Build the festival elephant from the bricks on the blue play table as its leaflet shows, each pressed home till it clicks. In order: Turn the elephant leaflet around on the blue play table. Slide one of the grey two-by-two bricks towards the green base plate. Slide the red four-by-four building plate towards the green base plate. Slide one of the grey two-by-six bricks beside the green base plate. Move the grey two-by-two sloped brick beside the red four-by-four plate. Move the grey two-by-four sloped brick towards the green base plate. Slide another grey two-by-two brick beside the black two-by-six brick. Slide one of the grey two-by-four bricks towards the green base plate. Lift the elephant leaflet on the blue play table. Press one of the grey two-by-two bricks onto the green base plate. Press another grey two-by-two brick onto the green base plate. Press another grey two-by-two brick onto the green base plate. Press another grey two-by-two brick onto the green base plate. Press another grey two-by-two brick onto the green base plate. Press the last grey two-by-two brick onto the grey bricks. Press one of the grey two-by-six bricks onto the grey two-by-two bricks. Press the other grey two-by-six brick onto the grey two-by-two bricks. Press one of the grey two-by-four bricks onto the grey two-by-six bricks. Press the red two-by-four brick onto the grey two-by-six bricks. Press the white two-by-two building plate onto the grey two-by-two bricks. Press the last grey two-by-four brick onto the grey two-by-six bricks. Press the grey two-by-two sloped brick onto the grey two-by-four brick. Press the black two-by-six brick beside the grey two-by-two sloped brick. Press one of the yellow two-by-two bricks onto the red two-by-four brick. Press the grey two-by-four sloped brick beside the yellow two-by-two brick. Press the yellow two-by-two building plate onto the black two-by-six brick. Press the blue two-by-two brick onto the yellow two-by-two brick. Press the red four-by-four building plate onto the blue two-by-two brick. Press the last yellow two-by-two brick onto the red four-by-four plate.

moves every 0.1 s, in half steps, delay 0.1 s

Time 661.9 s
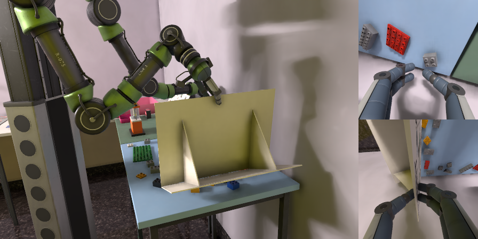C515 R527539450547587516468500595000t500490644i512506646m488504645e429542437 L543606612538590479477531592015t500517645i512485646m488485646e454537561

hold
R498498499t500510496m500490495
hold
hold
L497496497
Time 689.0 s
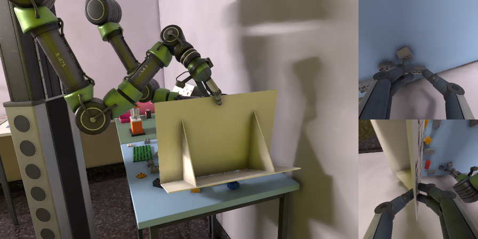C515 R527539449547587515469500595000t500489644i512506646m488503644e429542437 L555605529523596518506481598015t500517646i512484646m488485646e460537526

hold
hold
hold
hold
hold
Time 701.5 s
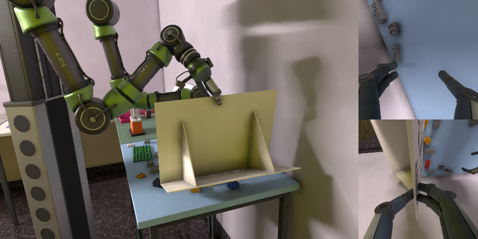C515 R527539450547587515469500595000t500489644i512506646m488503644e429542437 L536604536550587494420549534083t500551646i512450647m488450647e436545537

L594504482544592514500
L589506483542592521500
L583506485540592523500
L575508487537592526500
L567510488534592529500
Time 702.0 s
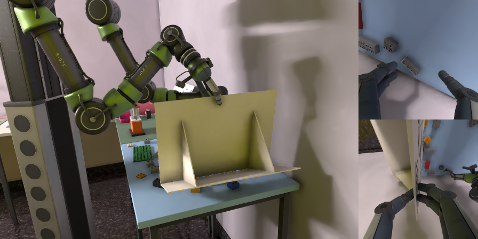C515 R527539450547587515469500595000t500489644i512506646m488503644e429542437 L554606533534594493454523586083t500551646i512450647m488450647e456539533

L557510491529584526500
L545508491522574522500
L529508493515558513500
L518506496510544508500
L508502498
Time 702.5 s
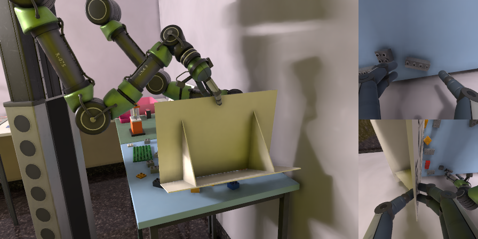C515 R527539450547587515469500595000t500489644i512506646m488503644e429542437 L565609531514599497507502600083t500551646i512450647m488450647e473530529

L504498499502512500500
hold
hold
hold
hold
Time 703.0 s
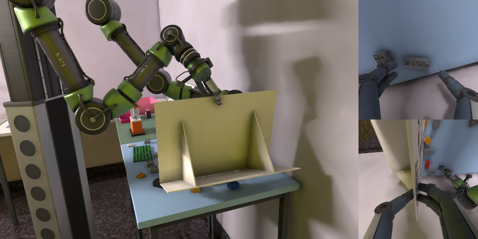C515 R527539450547587515469500595000t500489644i512506646m488503644e429542437 L566609531513599497515501599083t500551646i512450647m488450647e474529529

hold
L498522499500498500500t500496500i500505500m500504500
L499542496
L499552496502498500500t500496500i500505500m500505500
L499542496501498498500t500496500i500505500m500505500
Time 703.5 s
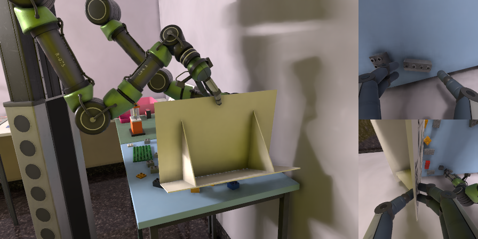C515 R527539450547587515469500595000t500489644i512506646m488503644e429542437 L566615531513599498514500599076t500547646i512455647m488454647e477526528

L498524499t500496500i500505500m500505500
Lt500496500i500505500m500505500
Lt500496500i500505500m500505500
Lt500495500i500505500m500505500
Lt500495500i500505500m500505500
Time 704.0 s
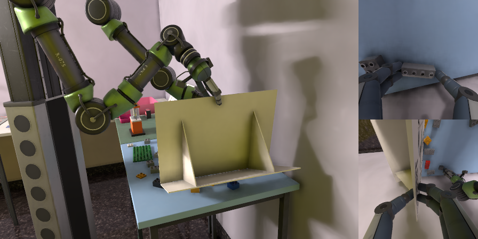C515 R527539450547587515469500595000t500489644i512506646m488503644e429542437 L566618530514599498513500599063t500541646i512462647m488461647e479525527

Lt500495500i500505500m500505500
Lt500496499i500503499m500503499
Lt500485497i500510498m500510498
Lt500476494i500518497m500518497
Lt500473493i500521496m500521496
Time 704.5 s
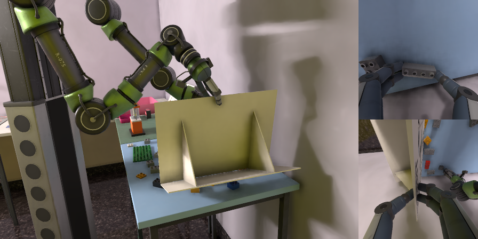C515 R527539450547587515469500595000t500489644i512506646m488503644e429542437 L566618530514599498513500599059t500539645i512463646m488463646e479525527

Rt500512495i500493497 Lt500473493i500523495m500523495
L496496499
L496488499
L496476499
L496460501i500525495m500518497
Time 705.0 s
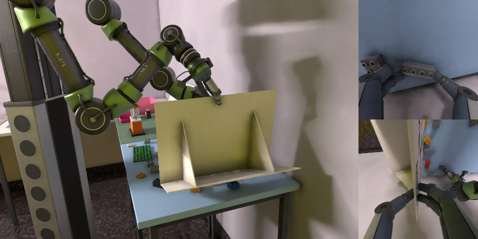C515 R527539450547587515469500595000t500489644i512506646m488503644e429542437 L566617530514599498513500599055t500537645i512463646m488466646e478526528

L494448501
L476452512499494502500
L453462527499486502500
L421472547499478502500
L395476561499476502500
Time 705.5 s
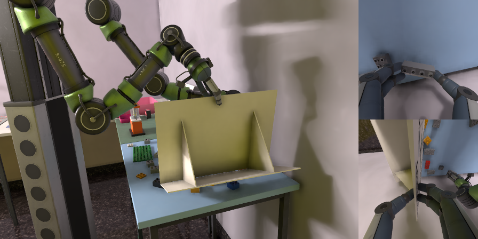C515 R527539450547587515469500595000t500489644i512506646m488503644e429542437 L562609533514599498509501600055t500536644i512462647m488466647e471531529

L374480575499476502500
L361486582499476504500
L354490586499476504500
L352494586499478504500
L352498586499478502500
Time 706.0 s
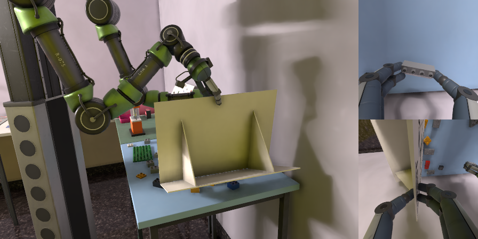C515 R527539450547587515469500595000t500489644i512506646m488503644e429542437 L534605549512599499490502600055t500536644i512462647m488466647e446543536

L352500586499480502500
L352502588500480502500
L352504588501480504500
L352506586501478504500
L352508586501478504500
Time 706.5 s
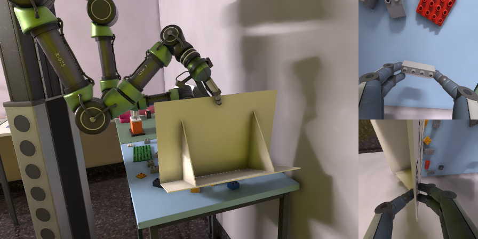C515 R527539450547587515469500595000t500489644i512506646m488503644e429542437 L503606568510599500476503597055t500536644i512463647m488466647e418546538

L354512586501478504500
L358516585501478504500
L372518575500478502500
L389520563500478502500
L417518548502482501500
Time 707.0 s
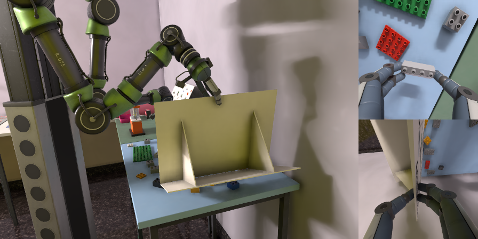C515 R527539450547587515469500595000t500489644i512506646m488503644e429542437 L470609587509600500458503591055t500536644i512463647m488466647e400544526

L440518535503486503500
L468524520502490501500
L484532510
L495534503
L498528500
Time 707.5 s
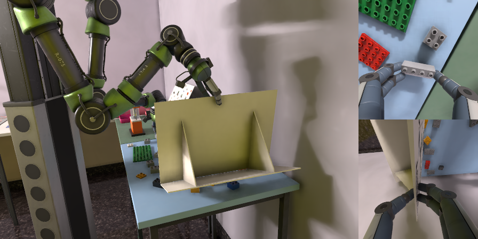C515 R527539450547587515469500595000t500489644i512506646m488503644e430542437 L463615592508600501452502588055t500536644i512462647m488466647e401543523

L500518500
L498510499
L498504500
hold
hold
Lt500482496i500519496m500514497
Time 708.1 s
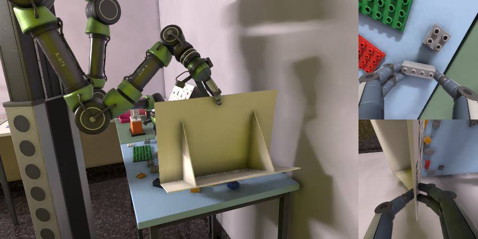C515 R527539450547587515469500595000t500489644i512506646m488503644e429542437 L463617592508600502452502588055t500536644i512462647m488466646e401543523

Lt500494499i500507499m500505499
Lt500501500i500499500m500499500
Lt500502500i500498500m500498500
Lt500503500i500497500m500496500
Lt500504500i500496500m500495500
Lt500507500i500494500m500489500
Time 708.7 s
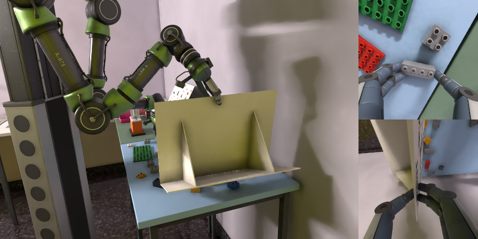C515 R527539450547587515469500595000t500489644i512506646m488503644e430542437 L463618592508600502452502588060t500539644i512460647m488465646e401543523

Lt500505501i500497500m500490500
Lm500494500
Lm500499500
hold
hold
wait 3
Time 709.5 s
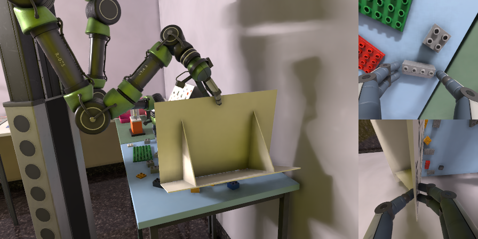C515 R527539450547587515469500595000t500489644i512506646m488503644e430542437 L463618592507600502452502588073t500545645i512456647m488455646e401543523

hold
L498490499
L498478499
L498462499
L498452499
L498460499
hold
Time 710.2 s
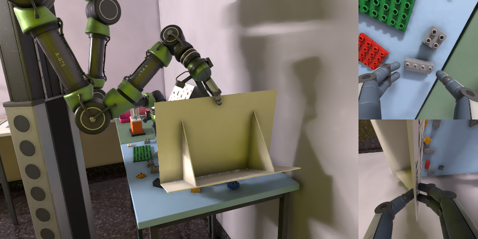C515 R527539450547587515469500595000t500489644i512506646m488503644e430542437 L463611592508600502452502588073t500545645i512456647m488455646e400543522

hold
hold
hold
hold
L512490491498506499500t500496500i500504500m500505500
L528482481493512497500t500488500i500512500m500512500
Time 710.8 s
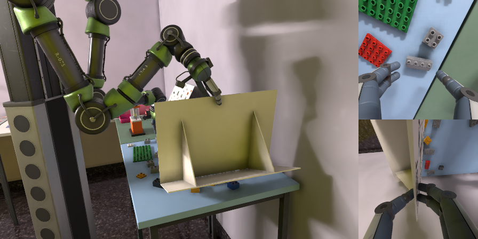C515 R527539450547587515469500595000t500489644i512506646m488503644e430542437 L463610592507600502452502588073t500545645i512456647m488455646e400543522

L553472465490518494500t500488500i500512500m500512500
L575470452488522491500t500488500i500512500m500512500
L599468434487526489500t500488500i500512500m500512500
L619472419487526489500t500488500i500512500m500512500
L628478408487526489500t500488500i500513500m500512500
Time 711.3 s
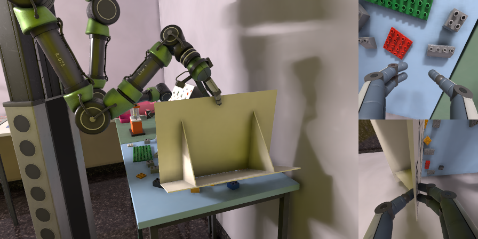C515 R527539450547587515469500595000t500489644i512506646m488503644e430542437 L478604582512599493466511593038t500528646i512473647m488473647e401544527

L635482403487524489500t500498499i500502499m500502499
L635488401487522489500t500490497i500508498m500508498
L634492399489520488500t500496500i500504500m500504500
L632496397489518488500t500497501m500503501
L632498395491518488500t500502501i500499500m500499501
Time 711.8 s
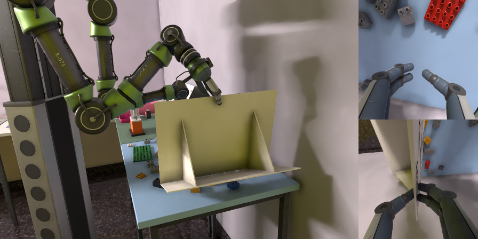C515 R527539450547587515469500595000t500489644i512506646m488503644e429542437 L507602561517597483483520596016t500516644i512483646m488483646e413546536

L629500392491516490500t500492497i500507498m500506498
L625502386491516490500t500500501i500501500m500502500
L621506383491516490500t500496499i500503499m500503499
L616508380493516487500t500504501i500498501m500499501
L611510377493516487500t500502501
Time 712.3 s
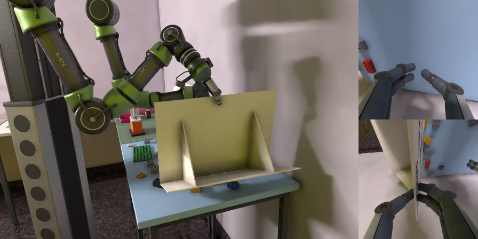C515 R527539450547587515469500595000t500489644i512506646m488503644e429542437 L535602537522594475497527596011t500514645i512486646m488486646e434545538

L604510375493516487500t500503501
L592512384493516489500
L575512398493514489500
L556510421494510491500
L538508442496508493500
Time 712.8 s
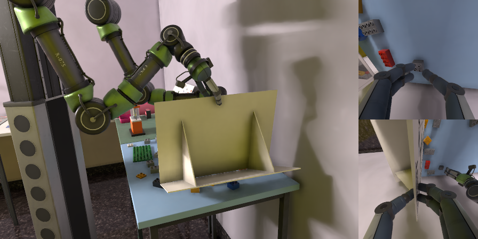C515 R527539450547587515469500595000t500489644i512506646m488503644e429542437 L555605513525591468510531595015t500517645i512485646m488485646e454540531

L519504469
L507502486499502496500
hold
hold
hold
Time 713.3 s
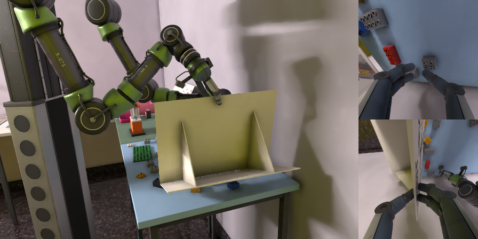C515 R527539450547587515469500595000t500489644i512506646m488503644e429542437 L559606507527590466513532594015t500517645i512485646m488485646e458538529

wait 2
L504514499500502500500
L508530498
L510536498
L503532497
L500520498
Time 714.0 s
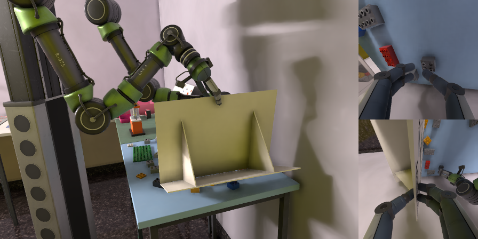C515 R527539450547587515469500595000t500489644i512506646m488503644e429542437 L561610506527590466514532594015t500517645i512485646m488485646e461537528

L496510499
L485502495
L469502491
L445502484
L425502479
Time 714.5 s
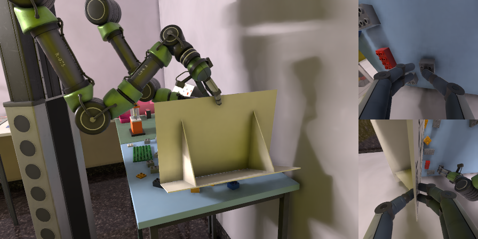C515 R527539450547587515469500595000t500489644i512506646m488503644e429542437 L560613506527590466514531594014t500516645i512485646m488485646e460537528

L407500472t500502501
L396500469
L391500466
L391502466t500502501
L391502466
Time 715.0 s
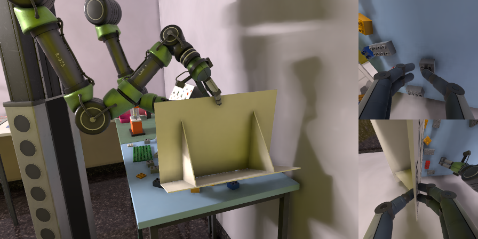C515 R527539450547587515469500595000t500489644i512506646m488503644e429542437 L541613500527590466514531594014t500516645i512485646m488485646e443543530

L392502468t500502501
L390502468
L390502468
L389502466
L389502466
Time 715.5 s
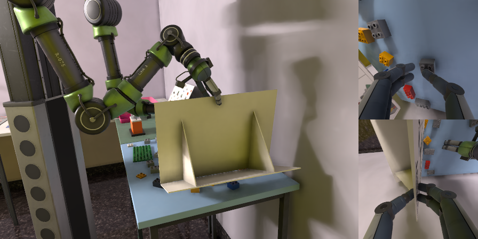C515 R527539450547587515469500595000t500489644i512506646m488503644e429542437 L519613493528590466514531594015t500516646i512485646m488485646e425546535

L390502468
L390504468
L392504468t500503501
L392502468
L399502470
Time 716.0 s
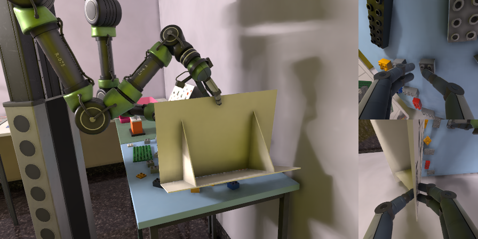C515 R527539450547587515469500595000t500489644i512506646m488503644e429542437 L497613486528590466514531594014t500516645i512485646m488485646e413546543

L408502474
L428502480
L447502486
L469502491
hold
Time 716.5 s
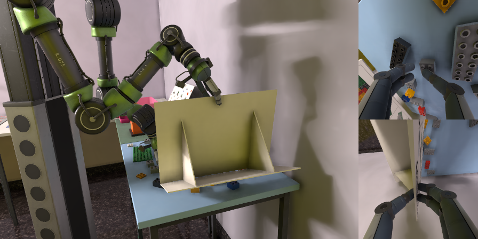C515 R527539450547587515469500595000t500489644i512506646m488503644e430542437 L479613480528590466514531594015t500517646i512485646m488485646e410545551

hold
hold
L496494501
L496484501t500503500
L496472501
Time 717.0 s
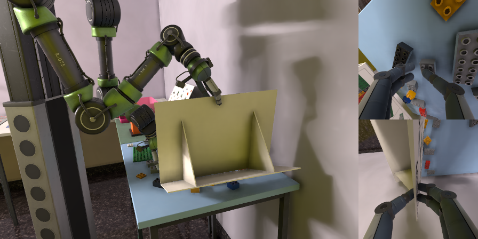C515 R527539450547587515469500595000t500489644i512506646m488503644e429542437 L478612480527590466514531594015t500517646i512485646m488485646e410545552

L502466501t500499499
L526464504498500499500
L559464507495500497500t500498500
L597466510
L626470514495500495500t500499500
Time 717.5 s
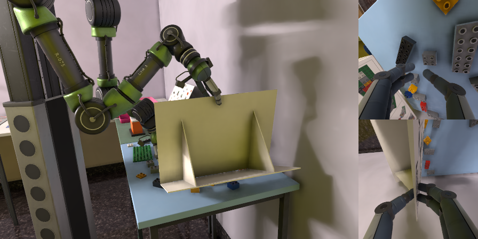C515 R527539450547587515469500595000t500489644i512506646m488503644e429542437 L482606480527589465514533593016t500518645i512485646m488485646e410545551

L646476517495500495500
L653482520495500495500
L656486519497500495500
L656492519497500495500
L656496517497498495500
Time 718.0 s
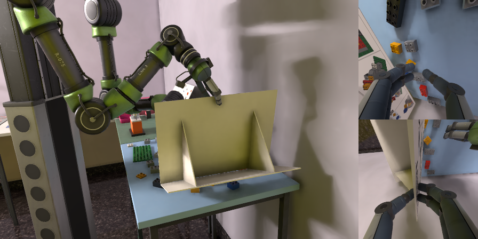C515 R527539449547587515469500595000t500489644i512506646m488503644e429542437 L512601484529587461516536592015t500517645i512485646m488485646e421546537

L656498517497498495500
L656502517497498495500
L654506517497500495500
L648510519495500495500
L640512519495500495500
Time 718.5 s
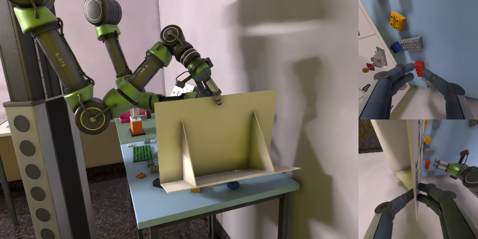C515 R527539449547587515469500595000t500489644i512506646m488503644e429542437 L546602487532585458516538591015t500517645i512485646m488485646e445542527

L621514515
L597516510497500497500
L567514507497500497500
L542512505
L521506503
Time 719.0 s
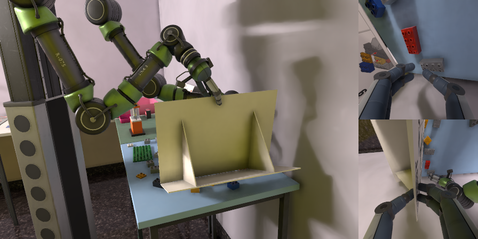C515 R527539450547587515469500595000t500489644i512506646m488503644e429542437 L572605491534583455518541589015t500517645i512485646m488485646e469531523

hold
hold
hold
hold
hold
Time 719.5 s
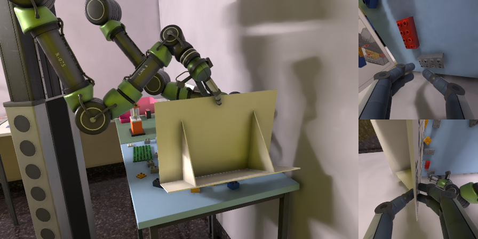C515 R527539450547587515469500595000t500489644i512506646m488503644e429542437 L575606491534583455518541589015t500517645i512485646m488485646e472529523

hold
L499514496500498498500
L503528495
L503536495
L501530498
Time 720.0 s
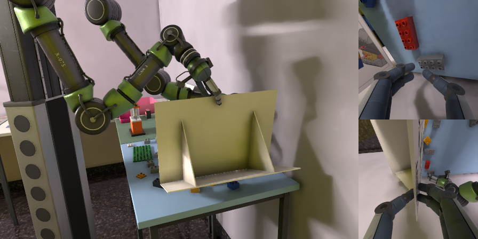C515 R527539450547587515469500595000t500489644i512506646m488503644e429542437 L575609490535582455517541589015t500517645i512485646m488485646e473529522

L498520500
L496508501
L484502504
L468500505
L447500512
